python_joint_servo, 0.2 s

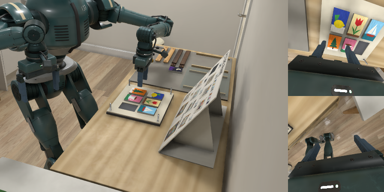R joints 87 76 -69 130 -80 104 -126, 327 -302 974, 0 -1 -100, 0 -100 1, 110. L joints 74 42 -73 117 81 -100 95, 396 150 885, 0 0 -100, 40 -92 0, 63. Torso joints 331. Base. Camera 1136 -782 1504, -53 68 -51, 76 64 7
right.servo_j([1.514, 1.332, -1.212, 2.262, -1.390, 1.818, -2.192])
right.gripper.move(0.110)
left.servo_j([1.288, 0.740, -1.282, 2.034, 1.421, -1.750, 1.658])
left.gripper.move(0.063)
torso.move(0.331)
base.move(0.000, 0.000, 0.000)

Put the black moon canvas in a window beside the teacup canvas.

right.servo_j([1.516, 1.331, -1.210, 2.262, -1.388, 1.821, -2.191])
left.servo_j([1.267, 0.924, -1.253, 2.096, 1.444, -1.726, 1.550])
torso.move(0.330)
